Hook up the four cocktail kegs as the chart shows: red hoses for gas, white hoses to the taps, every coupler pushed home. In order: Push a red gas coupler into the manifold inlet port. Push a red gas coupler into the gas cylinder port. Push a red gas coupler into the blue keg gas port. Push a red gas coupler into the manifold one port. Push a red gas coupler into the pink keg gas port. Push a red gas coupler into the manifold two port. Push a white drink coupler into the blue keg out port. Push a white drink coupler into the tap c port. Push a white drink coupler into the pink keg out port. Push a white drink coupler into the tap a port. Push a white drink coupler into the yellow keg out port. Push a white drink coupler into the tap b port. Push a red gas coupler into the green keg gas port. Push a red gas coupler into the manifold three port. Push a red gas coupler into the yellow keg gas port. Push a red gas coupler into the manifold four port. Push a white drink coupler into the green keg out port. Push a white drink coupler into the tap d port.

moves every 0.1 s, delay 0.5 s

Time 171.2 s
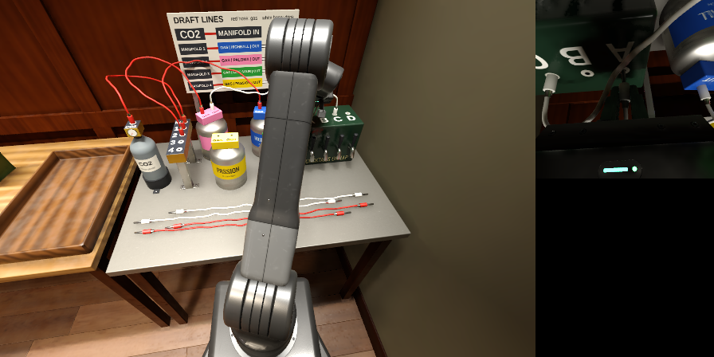C545 R537618463492578562401500486015e508533349 E498545

R499507499
R500513499
R500517500
R500517500
R500519500
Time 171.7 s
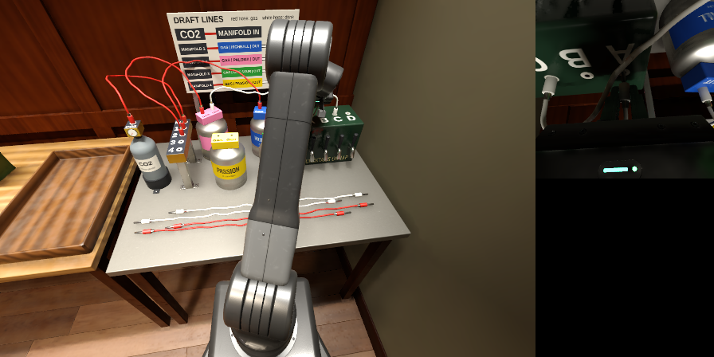C545 R537618463491579561401500486015e508533349 E498545

R500517500
R500513499
hold
hold
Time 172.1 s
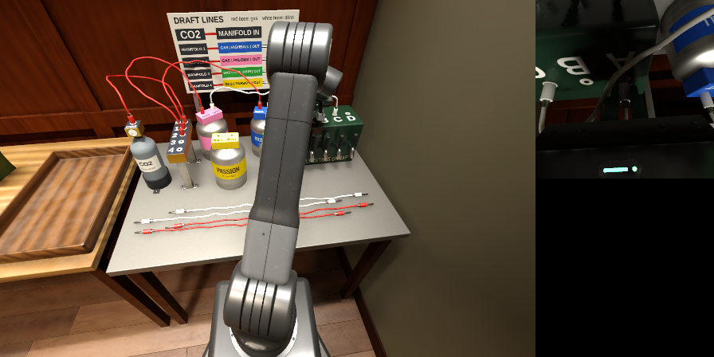C545 R537622464491578562401500486015e509535351 E498545

hold
R500508499
R500503499
R500501499
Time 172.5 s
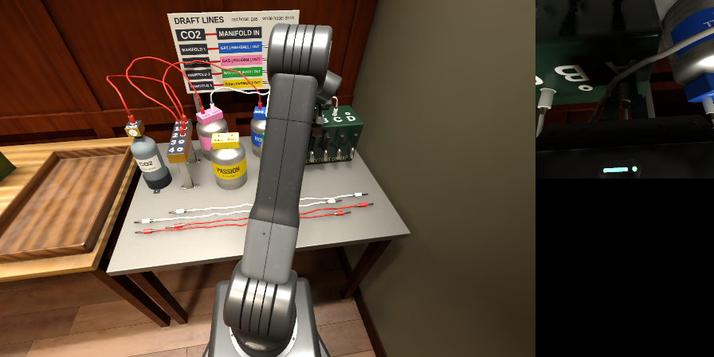C545 R537624464491578562401500486015e509535352 E498545

R500499499
hold
hold
R500498499500500499511
hold
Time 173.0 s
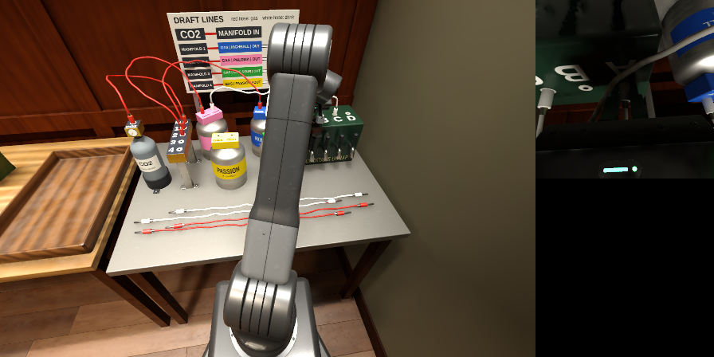C545 R537624463491578562401500486015e508535351 E498545

R500498499500500500500
hold
hold
hold
R500492493
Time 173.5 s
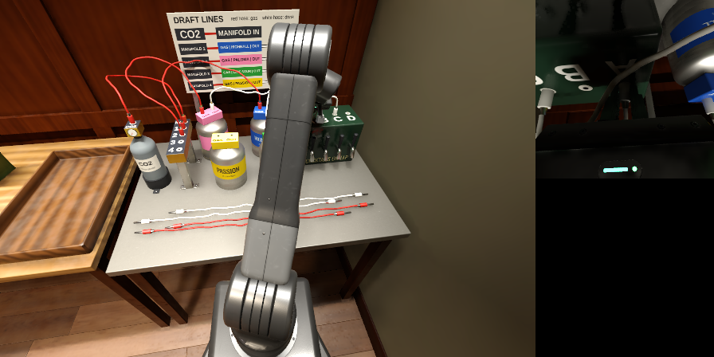C545 R537624463492579561401500486018e508535351 E498545

R500483486
R497474476
R492471468498501501500
R485475465494505504500
